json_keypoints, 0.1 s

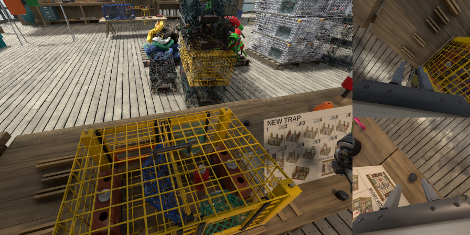R 245 -679 824, -19 -44 -88, -89 46 -4, 52. L 290 400 1071, 0 0 -100, 50 -87 0, 32. Base. Head -13 40. Camera 123 -19 1347, 75 -17 -64, -23 -97 0
{"right": {"points": [266.8, -625.4, 929.4, 276.7, -695.0, 825.6, 212.4, -662.1, 822.6]}, "left": {"points": [289.8, 399.8, 1190.6, 303.1, 377.2, 1070.6, 276.8, 422.7, 1070.6]}, "base": [0.0, 0.0, 0.000], "head": [-0.229, 0.699]}

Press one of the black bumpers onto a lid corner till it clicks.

{"right": {"points": [262.0, -640.1, 909.7, 265.3, -710.6, 806.1, 201.7, -676.0, 805.8]}, "left": {"points": [289.8, 399.9, 1190.5, 303.0, 377.3, 1070.5, 276.8, 422.8, 1070.5]}, "base": [-0.1, 0.0, 0.000], "head": [-0.227, 0.699]}
